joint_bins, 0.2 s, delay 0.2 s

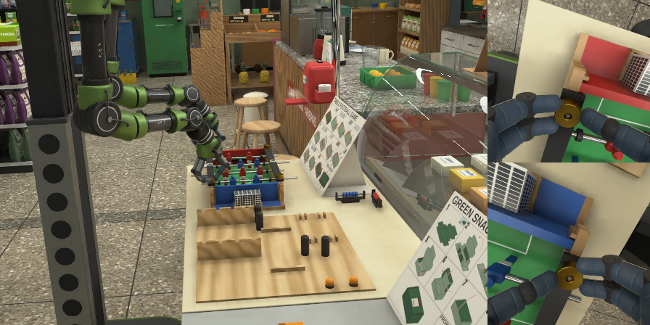R joints -44 -12 95 -15 -46 -157, 356 17 889, 0 0 -100, -89 -46 0, 17, tips 0 -18 130, 12 16 131, -12 16 131. L joints 34 -18 101 20 -47 148, 356 376 889, 0 0 -100, 98 20 0, 18, tips 0 19 130, 12 -15 131, -12 -16 131. Torso joints 822. Base. Camera 340 -1879 1559, 6 95 -31, 100 -8 -4

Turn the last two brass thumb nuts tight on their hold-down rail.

119 142 115 104 69 212 1 128 129 128 128 127 128 128 127 128 136 142 116 145 67 49 4 128 128 128 128 129 127 128 129 128 128 128 128 128
